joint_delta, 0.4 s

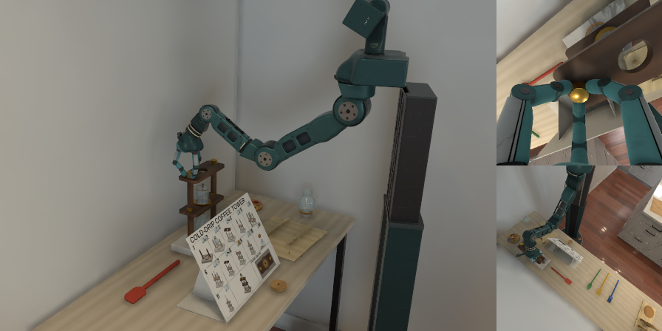R joints 14 47 78 15 -87 161, 643 -114 330, 0 0 -100, -99 -15 0, 23, tips 0 -20 150, 17 10 151, -17 10 151. Torso joints 756. Base. Camera 153 1765 1094, 13 -93 -35, -99 -15 3

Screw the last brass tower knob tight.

R539585318742367055505t500497501i500500501m500500501 B500500500
